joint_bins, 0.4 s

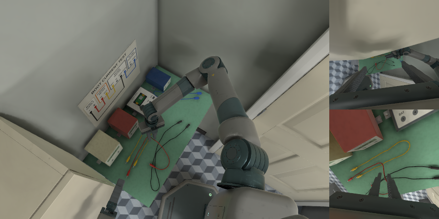R joints 35 69 -72 109 72 -58 -90, 411 -386 89, -4 22 -98, -79 -60 -10, 20. L joints 119 30 -118 132 -93 25 -88, 452 -47 479, 7 -65 -76, -21 -75 62, 128. Torso joints 909. Base. Camera 301 -71 1311, 6 -38 -92, -98 -22 3

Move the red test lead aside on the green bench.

126 115 138 109 154 139 159 41 128 128 128 128 128 128 128 255 128 128 128 128
